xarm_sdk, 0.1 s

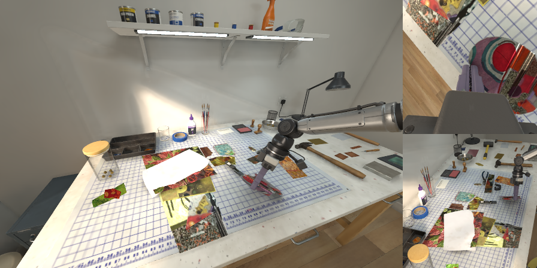R 357 189 116, -4 39 -92, 63 -71 -33, 1. Camera 87 474 530, 83 -25 -49, -29 -96 0
arm.set_servo_cartesian([357.2, 188.9, 116.3, -160.4, -12.3, 37.2])
arm.set_gripper_position(15)

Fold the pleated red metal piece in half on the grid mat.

arm.set_servo_cartesian([347.3, 172.2, 156.0, -148.1, -16.4, 34.7])
arm.set_gripper_position(26)
